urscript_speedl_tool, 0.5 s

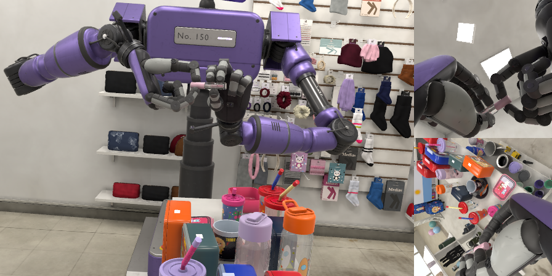R -16 91 1180, 98 -1 -19, -8 89 -44, 3, tips 30 59 195, 31 98 198, 11 79 110, -18 75 98, -39 74 89. L 29 85 1185, -17 -11 -98, -2 99 -11, 14, tips 26 -61 218, 41 -100 219, 11 -102 219, -18 -75 98, -39 -73 89. Camera 455, 1 20 98, 100 -7 0

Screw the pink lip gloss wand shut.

speedl(in_tool([-0.003, -0.008, 0.001, 0.00, 0.00, 1.39]), a=5) # right
rq_move(255) # right
set_thumb([0.000, 0.000, 0.000]) # right
set_index([0.000, 0.000, 0.000]) # right
set_middle([0.000, 0.000, 0.000]) # right
set_ring([0.000, 0.000, 0.000]) # right
set_little([0.000, 0.000, 0.000]) # right
speedl(in_tool([0.000, 0.000, -0.001, 0.00, 0.00, 0.00]), a=5) # left
rq_move(255) # left
set_thumb([0.000, 0.000, 0.000]) # left
set_index([0.000, 0.000, 0.000]) # left
set_middle([0.000, 0.000, 0.000]) # left
set_ring([0.000, 0.000, 0.000]) # left
set_little([0.000, 0.000, 0.000]) # left
